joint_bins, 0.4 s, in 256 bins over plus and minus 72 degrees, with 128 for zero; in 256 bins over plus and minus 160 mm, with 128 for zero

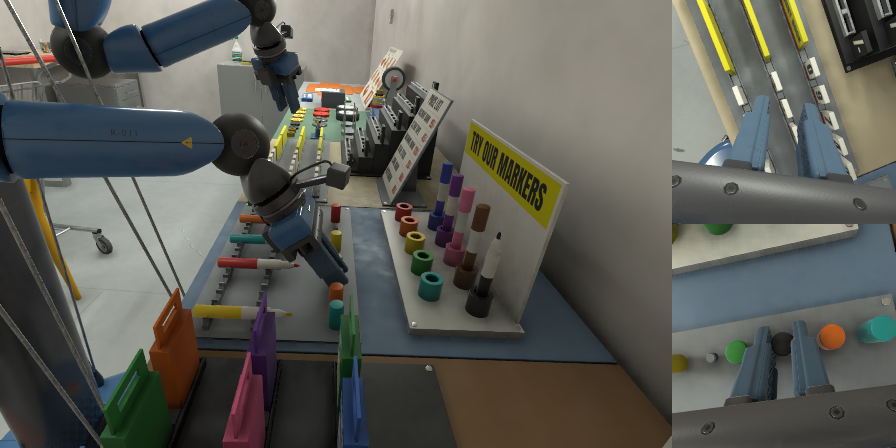R joints -24 -10 95 -17 -54 -149, 469 -97 30, 57 0 -82, 0 -100 0, 18. L joints 20 -18 130 -16 -92 -144, 347 380 173, 22 38 -90, 87 -50 0, 27. Torso joints 802. Base. Camera 453 -543 346, 2 88 -47, 100 0 5

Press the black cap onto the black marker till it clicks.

129 131 138 127 114 129 0 128 128 128 128 128 128 73 128 128 128 128
